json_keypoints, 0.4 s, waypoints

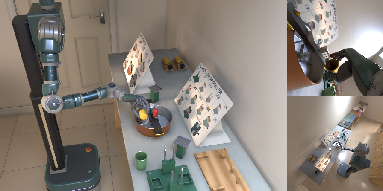R 483 -374 128, 29 -75 -60, 84 -11 54, 37, tips 16 19 125, 24 72 125, 6 70 125, -10 43 56, -22 42 51. Base. Camera 277 -1489 1048, 15 80 -58, 98 -18 0
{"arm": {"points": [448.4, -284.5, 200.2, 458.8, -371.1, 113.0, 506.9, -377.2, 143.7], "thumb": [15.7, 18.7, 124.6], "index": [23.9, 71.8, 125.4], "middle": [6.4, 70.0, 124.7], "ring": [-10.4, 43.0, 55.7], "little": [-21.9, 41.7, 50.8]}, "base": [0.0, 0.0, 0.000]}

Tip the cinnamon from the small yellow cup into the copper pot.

{"arm": {"points": [452.0, -267.0, 187.4, 465.7, -368.9, 121.9, 504.2, -366.4, 139.8], "thumb": [17.0, 36.8, 121.2], "index": [22.6, 62.1, 123.5], "middle": [6.1, 63.3, 122.4], "ring": [-10.2, 42.5, 55.8], "little": [-21.5, 41.7, 50.7]}, "base": [0.0, 0.1, 0.000]}
